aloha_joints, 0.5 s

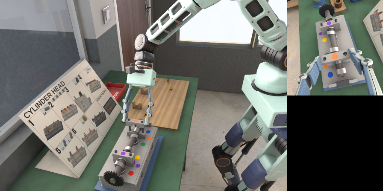R joints -17 37 -27 101 68 60 58, 583 134 153, 19 60 -78, 95 -30 0, 71. Torso joints 396. Base. Camera 532 778 688, 2 -83 -56, -100 1 -6
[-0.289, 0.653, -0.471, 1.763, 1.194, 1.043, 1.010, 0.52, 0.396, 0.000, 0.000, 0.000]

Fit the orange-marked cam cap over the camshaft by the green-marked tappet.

[-0.291, 0.665, -0.472, 1.771, 1.215, 1.032, 0.995, 0.44, 0.396, 0.000, 0.000, 0.000]
